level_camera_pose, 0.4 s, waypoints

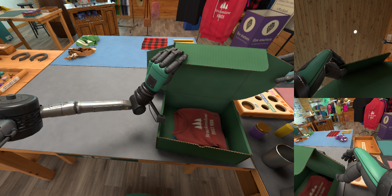R 430 250 347, -69 71 13, 17 -2 99, 56, tips 15 11 124, 21 82 126, 4 82 125, -13 83 122, -27 85 109. L 108 195 352, 75 -34 56, 8 89 44, 1, tips 15 -37 124, 20 -54 126, 3 -53 126, -14 -52 123, -28 -49 109. Base. Head 6 40. Camera 506, -1 73 69, 100 1 0
R608563337431571513517498599056t500500500i500500500m500500500r500500500l500500500 L527549338575466556508589544001t500500500i500500500m500500500r500500500l500500500 B500500500 E500500

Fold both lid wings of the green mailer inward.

Ri500501500l500499500 L525548336575474560506594533023t500512500i500484499m500484499r501486499l499484500
